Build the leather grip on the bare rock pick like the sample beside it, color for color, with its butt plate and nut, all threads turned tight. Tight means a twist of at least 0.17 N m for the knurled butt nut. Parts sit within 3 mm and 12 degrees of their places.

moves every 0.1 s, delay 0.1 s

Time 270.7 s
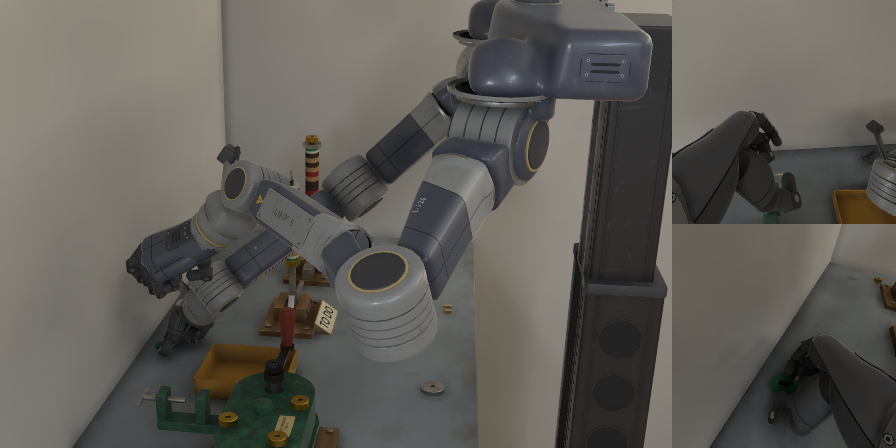C520 R424696622450586501502500600013t518526607i518565608m507544571r490540563l479539558e511622631 L443632550492586550599500515024t516481606i517426608m507457574r490460566l479461559e514598462

Rt500502499i501495499m500500497l501500498
Rm500500497r500501497l500500498
R501499500l500501498
R501497500
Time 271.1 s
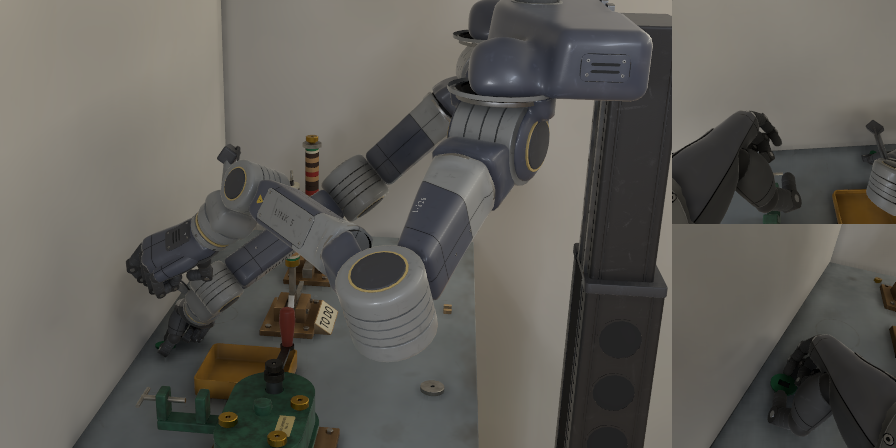C520 R425696622450586501502500600013t518526607i518565609m507544568r490540561l479539555e511622631 L443632550492586550599500515024t516481606i517426608m507457574r490460566l479461559e514598462

R501494501
R501488501
R502483501
R503478500500498500500
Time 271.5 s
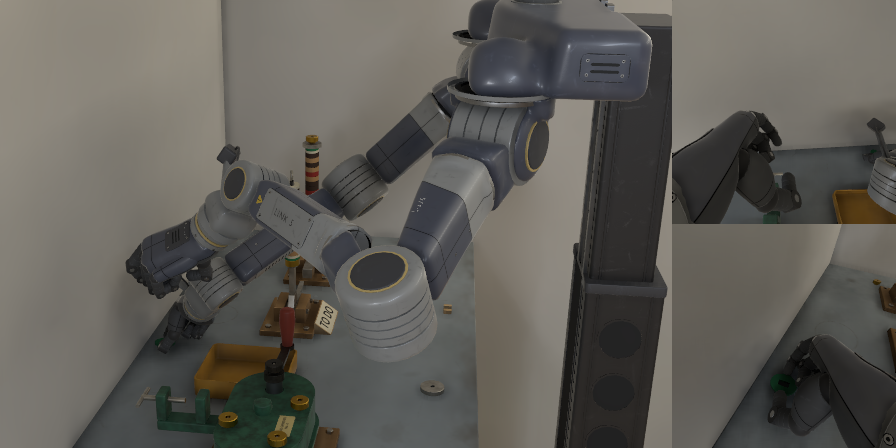C520 R424693622450586501502500600013t518527607i518565609m507544567r490541559l479540554e511622633 L443632550492586550599500515024t516481606i517426608m507457574r490460566l479461559e514598462

R504474499500495500500e504500521
R507472497500491500500e507500526
R509471496500487500500i500495497r500501500
R511471495500484500500t500503498m500501499
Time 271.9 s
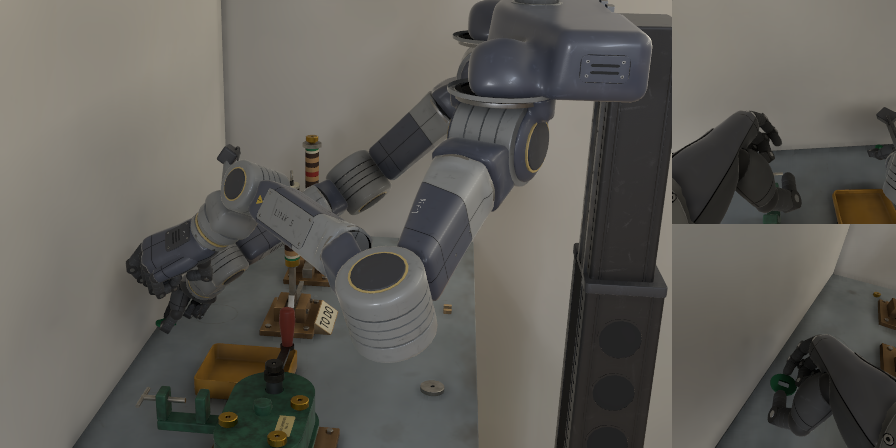C520 R426683621450587497495500600013t518527607i518565609m507544567r490541559l479540554e513622642 L443632550492586550599500515024t516481606i517426608m507457574r490460566l479461559e514598462

R512471495500483501500t500504498i501494497m500501498r500501499l500501499
R513471495500482501500i501493497m500501498r499501498l500501498
R512471495500482500500t499505497m500500498e513497526
R513471496500483500500t499506497i501492497m500500498r500501498l500501498e511494525
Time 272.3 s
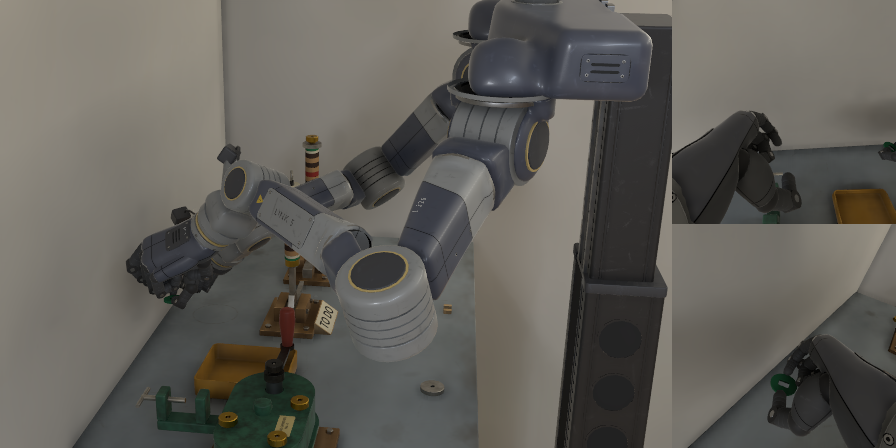C520 R431670618452586485469500595013t518527607i518565608m507545565r490542558l479541553e521624654 L443632550492586550599500515024t516481606i517426608m507457574r490460566l479461559e514598462

R513470497500483500500t500506497e512494524
R514469497499482500500t500504498i501494498e513493523
R515469498499482500500t500502498i501495498l500500501e513492523
R516469500500482500500m500500502r500500501l500499501e512490523
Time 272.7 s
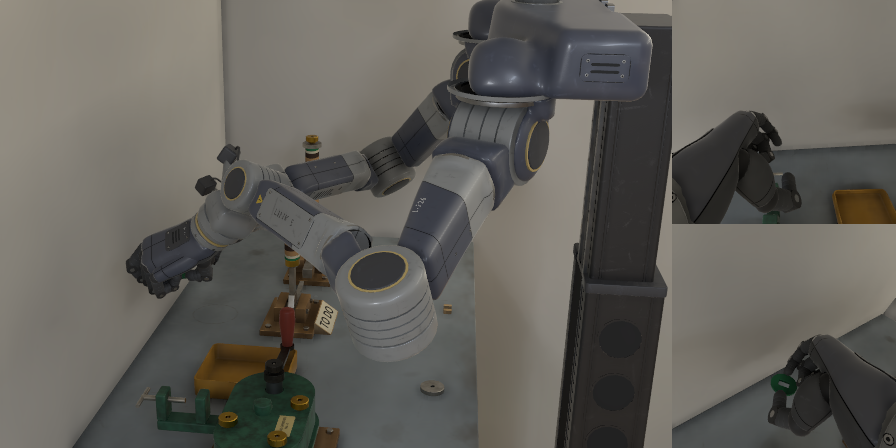C520 R437657616458586472445500584013t518527607i517565609m507545563r490543556l478542551e526622665 L443632550492586550599500515024t516481606i517426608m507457574r490460566l479461559e514598462

R516468501500483500500t500503498i501494497e511487523
R516468501500483500500i501495497e511485523
R517469501500483500500t499503498i501494497e511484522
R515471501500484500500t499502498i501495498
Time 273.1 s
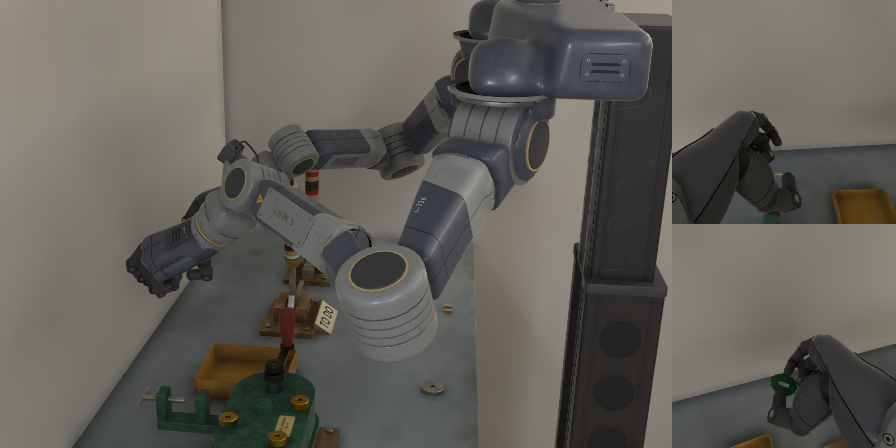C520 R445641615468586462423500564013t518527607i518565608m507545565r490543557l478541552e533615677 L443632551492586550599500515024t516481606i517426608m507457574r490460566l479461559e514598462

R513475501500487500500r500499501l501500501
R509483501500491500500
R506490501499495500500m500499501
R503495500
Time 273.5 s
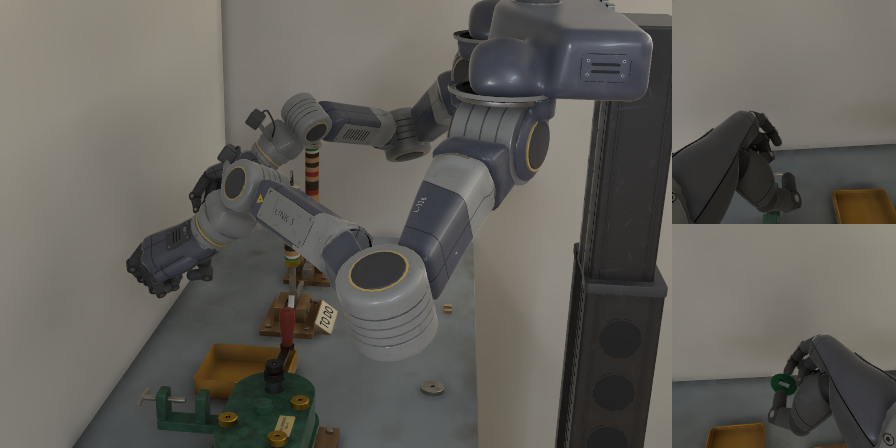C520 R450632616474587457414499550013t518527607i518565608m507545565r490542558l479541553e536611682 L443632551492586550599500515024t516481606i517426608m507457574r490460566l479461559e514598462

R501498500500499500500r500500501l500500501
hold
hold
hold
